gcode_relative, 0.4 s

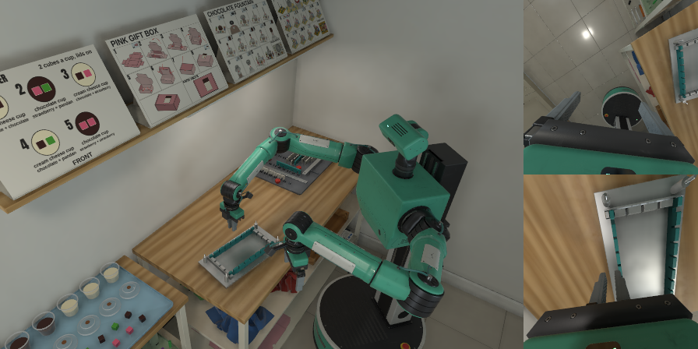R 702 -204 104, 0 0 -100, -51 86 0, 15. L 587 275 320, 0 0 -100, 0 -100 0, 110. Base. Camera 917 1061 1329, -21 -78 -59, -97 25 2

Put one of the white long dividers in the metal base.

T1 G91 G1 X-63.7 Y-69.7 Z0.6 A0.1 B0.3 C0.9 S15.5
T2 G91 G1 X0.2 Y-0.4 Z0.0
